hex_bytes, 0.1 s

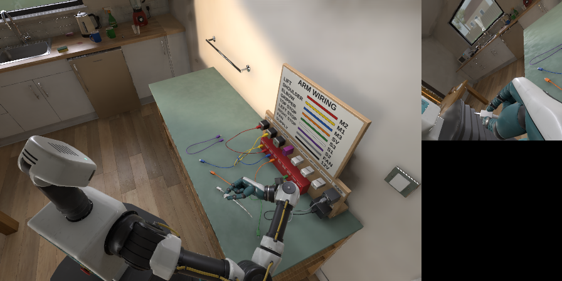R 22 779 453, -91 18 -36, -36 4 93, 0, tips 14 36 124, 16 57 126, 7 45 63, -11 43 56, -22 41 51. Base. Camera 1039, -5 72 69, 100 6 0

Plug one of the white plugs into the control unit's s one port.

8F18057E080285A7F8FF78027E98167FC80E80D800800800800800800800800800800800800
